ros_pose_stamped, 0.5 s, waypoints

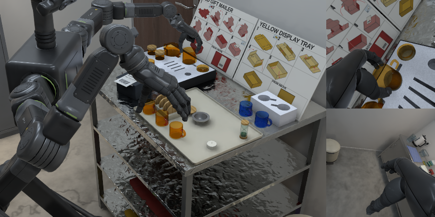R 428 -356 415, 0 0 -100, 100 0 0, 96, tips 15 -12 123, 21 106 124, 4 106 125, -13 107 122, -28 104 102. L 428 679 105, -1 -1 -100, -98 -20 1, 57, tips 16 -9 125, 24 -81 125, 6 -81 125, -10 -43 56, -22 -42 50. Base. Camera 550 -1325 1036, -10 84 -53, 99 12 0
right_pose: {position: {x: 0.4282, y: -0.3557, z: 0.4153}, orientation: {x: 0.708, y: 0.706, z: -0.001, w: 0.002}}
right_gripper: {position: 0.0960}
right_thumb: {thumb_x: 0.0149, thumb_y: -0.0120, thumb_z: 0.1231}
right_index: {index_x: 0.0211, index_y: 0.1056, index_z: 0.1242}
right_middle: {middle_x: 0.0039, middle_y: 0.1063, middle_z: 0.1253}
right_ring: {ring_x: -0.0126, ring_y: 0.1067, ring_z: 0.1216}
right_little: {little_x: -0.0282, little_y: 0.1044, little_z: 0.1022}
left_pose: {position: {x: 0.4284, y: 0.6790, z: 0.1054}, orientation: {x: 0.775, y: -0.632, z: 0.000, w: 0.007}}
left_gripper: {position: 0.0567}
left_thumb: {thumb_x: 0.0160, thumb_y: -0.0095, thumb_z: 0.1246}
left_index: {index_x: 0.0238, index_y: -0.0813, index_z: 0.1254}
left_middle: {middle_x: 0.0063, middle_y: -0.0811, middle_z: 0.1252}
left_ring: {ring_x: -0.0105, ring_y: -0.0432, ring_z: 0.0561}
left_little: {little_x: -0.0219, little_y: -0.0418, little_z: 0.0504}
base: {forward: 0.0000, left: 0.0000, turn_left: 0.000}

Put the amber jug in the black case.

right_pose: {position: {x: 0.4286, y: -0.3556, z: 0.4152}, orientation: {x: 0.708, y: 0.706, z: -0.001, w: 0.002}}
left_pose: {position: {x: 0.4279, y: 0.6792, z: 0.0761}, orientation: {x: 0.775, y: -0.632, z: 0.000, w: 0.007}}
left_gripper: {position: 0.0417}
left_thumb: {thumb_x: 0.0160, thumb_y: -0.0255, thumb_z: 0.1226}
left_index: {index_x: 0.0230, index_y: -0.0732, index_z: 0.1246}
left_middle: {middle_x: 0.0063, middle_y: -0.0742, middle_z: 0.1240}
left_ring: {ring_x: -0.0107, ring_y: -0.0435, ring_z: 0.0560}
left_little: {little_x: -0.0212, little_y: -0.0410, little_z: 0.0511}
base: {forward: 0.0001, left: 0.0000, turn_left: 0.000}
